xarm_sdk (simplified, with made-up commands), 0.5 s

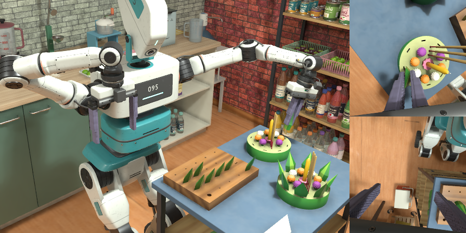R 303 -277 1107, 0 0 -100, 0 100 0, 128. L 465 469 964, -8 -24 -97, -33 -91 25, 12. Base. Camera 1262 -897 1752, -66 60 -46, 66 75 3
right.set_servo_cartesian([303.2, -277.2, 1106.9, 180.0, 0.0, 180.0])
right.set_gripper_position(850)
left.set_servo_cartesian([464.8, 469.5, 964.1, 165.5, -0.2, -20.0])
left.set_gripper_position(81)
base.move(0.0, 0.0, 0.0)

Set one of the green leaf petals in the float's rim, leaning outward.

right.set_servo_cartesian([303.3, -277.1, 1106.9, 180.0, 0.0, 180.0])
left.set_servo_cartesian([464.8, 469.3, 946.4, 165.4, -0.2, -20.0])
left.set_gripper_position(0)
